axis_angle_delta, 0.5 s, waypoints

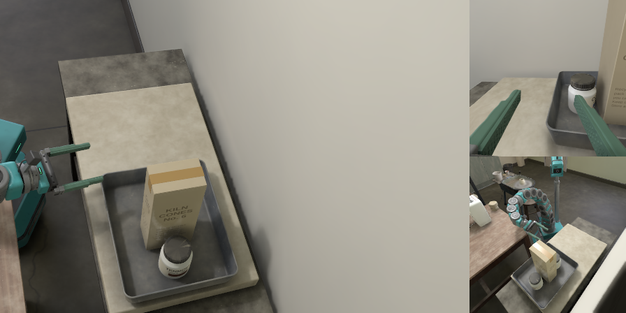R 513 -169 200, 73 65 -21, 62 -76 -17, 80. Camera 788 -882 1401, 4 57 -82, 96 20 18

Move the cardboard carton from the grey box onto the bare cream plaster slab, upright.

position: 13.0 -10.4 2.7; rotation: -0.46 -0.50 -0.73 14.7
